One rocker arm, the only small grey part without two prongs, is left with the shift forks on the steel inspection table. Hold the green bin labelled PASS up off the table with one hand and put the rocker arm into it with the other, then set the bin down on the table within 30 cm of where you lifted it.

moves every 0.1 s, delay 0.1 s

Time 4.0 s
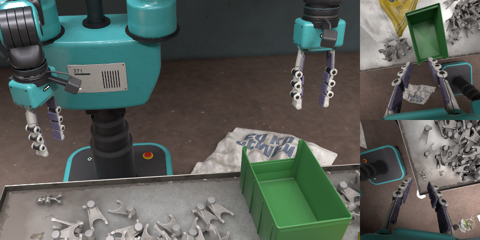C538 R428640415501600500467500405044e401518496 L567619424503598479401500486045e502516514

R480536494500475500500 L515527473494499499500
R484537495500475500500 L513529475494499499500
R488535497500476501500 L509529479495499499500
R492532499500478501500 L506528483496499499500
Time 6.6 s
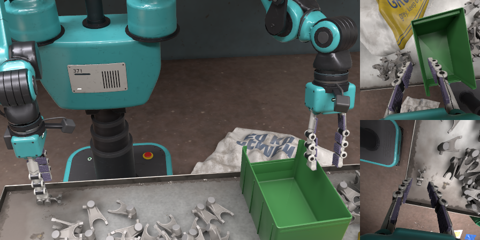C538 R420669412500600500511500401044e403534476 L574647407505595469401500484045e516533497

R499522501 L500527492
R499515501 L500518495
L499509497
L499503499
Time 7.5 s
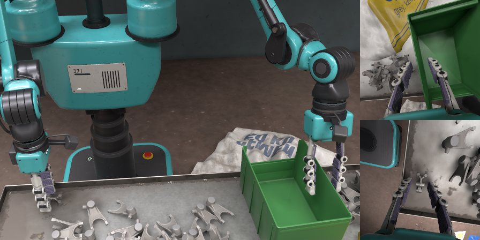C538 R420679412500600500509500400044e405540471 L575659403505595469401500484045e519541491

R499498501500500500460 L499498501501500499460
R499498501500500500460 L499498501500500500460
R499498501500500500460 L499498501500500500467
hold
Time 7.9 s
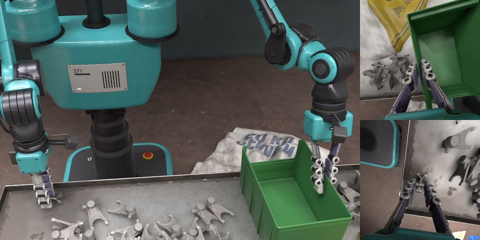C538 R420679412500600500509500400022e405540471 L575659403505595470401500484003e519541491

hold
R500491501 L499494501500500500500
R499479501 L499487501500500501500
R499461501 L499476501499500502500
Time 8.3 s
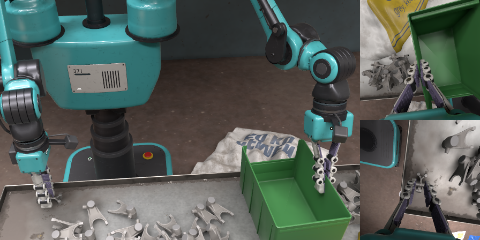C538 R420678412500600500509500400022e405540471 L575659403505595470401500484003e519541491

R499446501 L499464501499500503500
R499434501 L498454501499500504500
R499428501 L498446501
R499428501 L499444501
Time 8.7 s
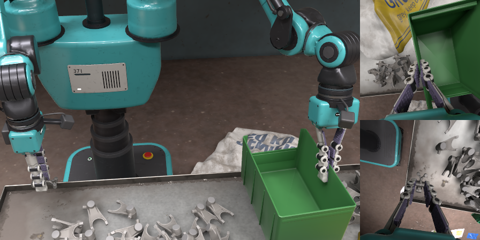C538 R420659412500600500509500400022e402527483 L575646403502595470401497484003e517536495

R499431501 L499445502
R499445501 L499455502499500501500
R499465501 L499471501
L499485501
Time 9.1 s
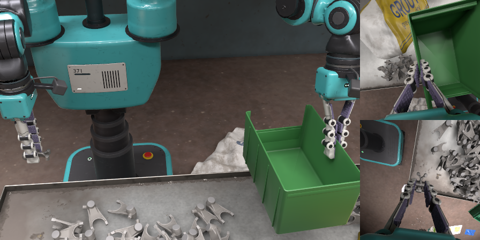C538 R420641412500600500509500400022e399520492 L575633403501595469401496484003e514531498

hold
hold
hold
R510492500 L486497504500501501500
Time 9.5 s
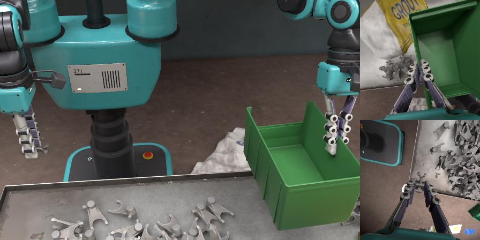C538 R420639412500600500509500400022e399519494 L575631403501595469401496484003e513530499

R522486497500501500500 L472497505500503501500
R538478494500502500500 L454497507500505501500
R548472492 L442497509500507501500
R556468491500502499500 L434497511500508502500
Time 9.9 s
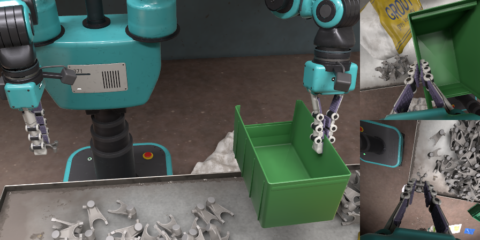C538 R430634411499600500507500400022e401518495 L564631404500595469401496488003e508526501

R560465491499503499500 L429497512500509502500
R562464490499503499500 L427497513500509502500
R563464490499503499500 L427497513500509501500
R563465490500503499500 L431497512500508501500
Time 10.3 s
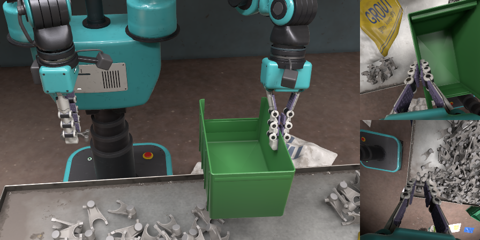C538 R447625408499600500505500400022e406519496 L544631407497595469400496496003e501521504

R564466490500503499500 L437497511500508501500
R565471490 L449497509500506502500
R566476490499503499500 L462497507500505502500
R568484490 L477497504
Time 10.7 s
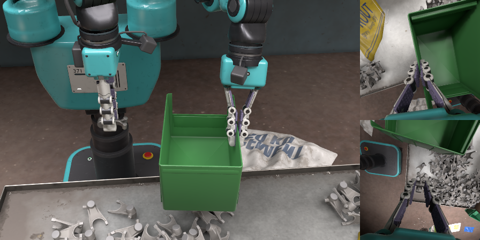C538 R468615405499600501502501400022e413523494 L525631409495595469400496504003e493516508

R568491489499503499500 L488497502
R567500489
R562508490500503499500
R551520492
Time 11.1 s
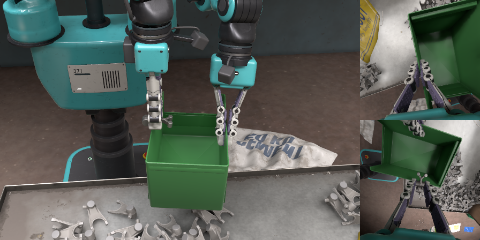C538 R490613402499600500499500400022e424532488 L521631409493595470400495506003e491516509

R539532495
R523547497499501499500
R512558499
R504562500
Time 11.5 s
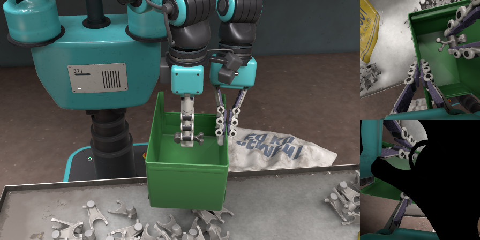C538 R503626400500600500497500400022e434546482 L521631409493595470400495506003e491515509

R500560500
R499551501
R499540501
R499527501
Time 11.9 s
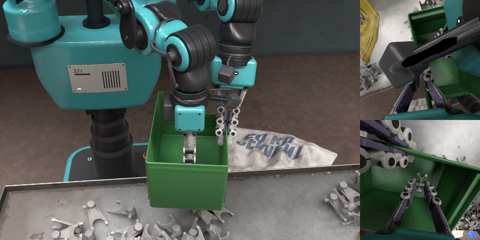C538 R503645400500600500497500400022e437552479 L521631409493595470400495506003e491515509

R499516501
R499508501
hold
hold
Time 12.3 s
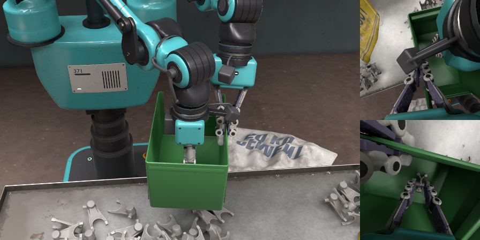C538 R503649400500600500497500400022e437554479 L521631409493595470400495506003e491515509

hold
hold
R499498501500500500518
hold
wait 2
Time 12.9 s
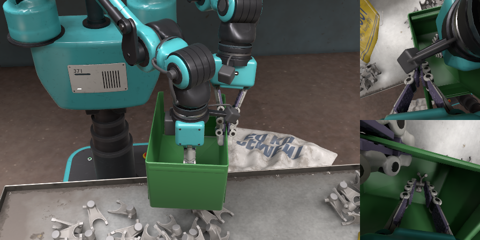C538 R503649400500600500497500400030e438554478 L521631409493595470400495506003e491515509

hold
hold
R498490501
R499477501
R499460501
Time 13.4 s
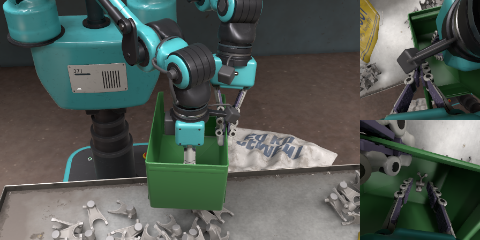C538 R503648400500600500497500400040e437553479 L521631409493595470400495506003e491515509

R499444501
R498434502
R498427502 L500496502
R494428505500500500500 L506497501
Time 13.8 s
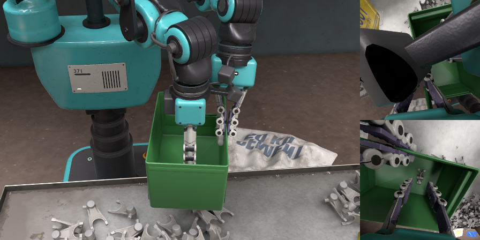C538 R503632400500600500497500400040e435547482 L521631409493595470400495506003e491515509

R489434510 L515497499500498501500
R480446518 L530497497499496501500
R471460526 L545496494499494501500
R464471532 L559496492499493501500
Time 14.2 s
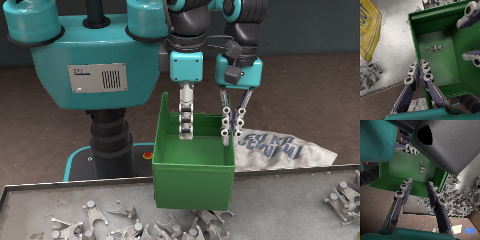C538 R501614402500600500497500400040e432540485 L525631409494595470400495504003e493516509

R461480535 L568496491500492500500
R464486533 L573497490500491500500
R471490527 L575497490500490500500
R480493519 L573500490499491500500
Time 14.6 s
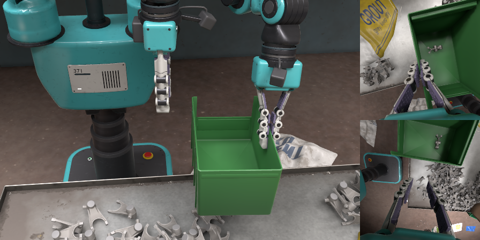C538 R488606413500600499497499400040e420524497 L548631406497595469400495495003e503522504

R488495511 L568505491499491500500
L556515493499493500500
L542528495499495500500
L526540497499497500500
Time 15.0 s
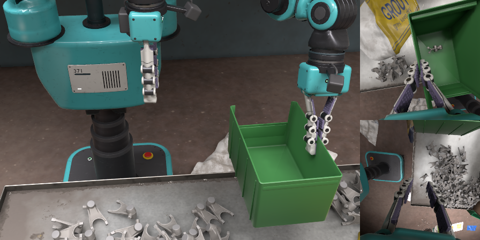C538 R484605416500600500497500400040e418522499 L568633404499595469401495487003e511528500

L513548499
L504549501500499499500
L500544502500499498500
L499534502500500498500
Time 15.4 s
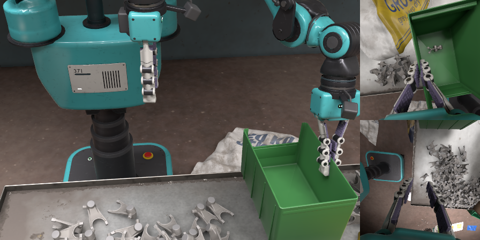C538 R484605416500600500497500400040e418522499 L575650403502595468401496484003e518538493

L499522501500500498500
L499512501
L498505501500500499500
hold
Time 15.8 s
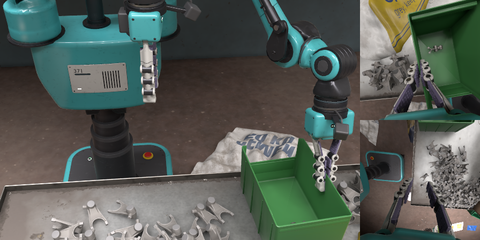C538 R484605416500600500497500400040e418522499 L575658403504595469401498484003e519541491

hold
L499498501
hold
L499497501500500501500
hold
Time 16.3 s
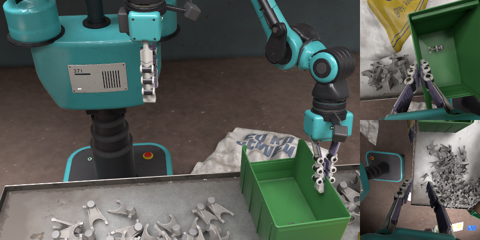C538 R484605416500600500497500400040e418522499 L575659404504595469401499484003e519541491

hold
hold
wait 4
L499497501500500500540
L499498501500500500540
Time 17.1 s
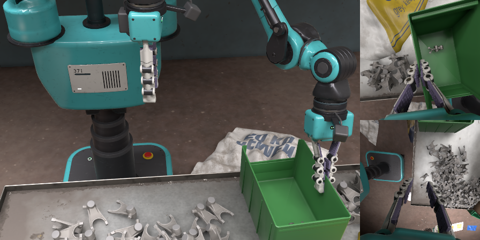C538 R484605416500600500497500400040e418522499 L574659404503595469401498484003e519541491

L499498501500500500540
L499498501500500500530
hold
hold
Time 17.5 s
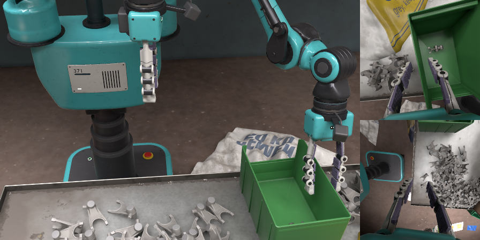C538 R484605416500600500497500400040e418522499 L574659404503595469401498484049e519541491

hold
L499488504500500498500
L499473509
L498456514
